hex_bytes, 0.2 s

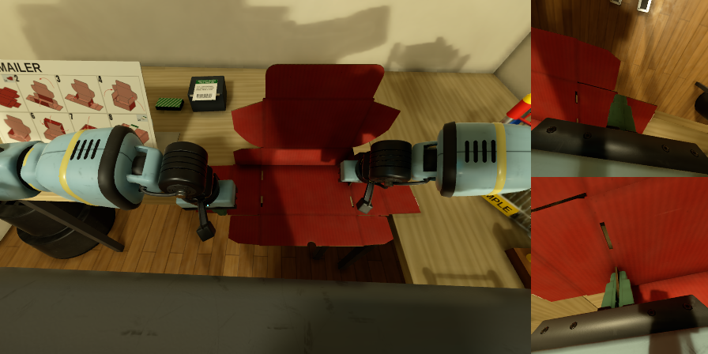R 236 516 351, 1 90 44, -100 0 2, 2. L -106 491 238, 11 98 14, -99 11 2, 0. Base. Head 2 56. Camera 1334, 0 83 56, 100 0 0

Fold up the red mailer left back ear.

800800800800800800FFF5AE8257CDA427D9761FFF800800800800800
